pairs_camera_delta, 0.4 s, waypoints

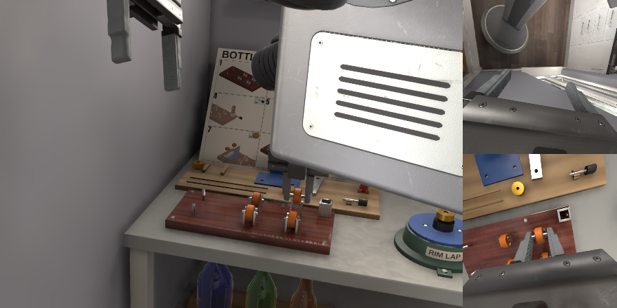R 128 78 1041, 3 78 63, 97 13 -21, 29. L -99 -104 646, 7 98 -19, -36 -15 -92, 110. Camera 1358, 5 -93 -35

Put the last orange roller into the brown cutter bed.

R: position x=-1 y=+11 z=+4 rotation rx=+0.5 ry=-0.4 rz=-0.3 grip=-12 | L: position x=+0 y=+0 z=+0
